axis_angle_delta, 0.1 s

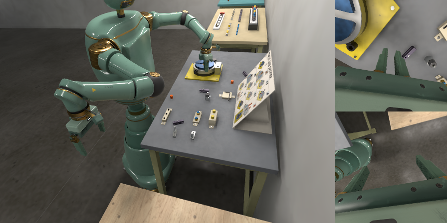R 162 -579 274, 0 0 -100, 0 -100 0, 110. L 421 286 121, 0 0 -100, 49 -87 0, 17. Base. Camera 635 -972 805, -30 72 -63, 95 31 -10

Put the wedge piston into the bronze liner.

right position: 0.0 0.0 0.0; rotation: 0.83 -0.56 0.03 0.1
left position: 1.2 -5.7 -0.4; rotation: -0.91 -0.39 -0.16 0.2; gripper: 1.8
base: 0.0 0.0 0.0
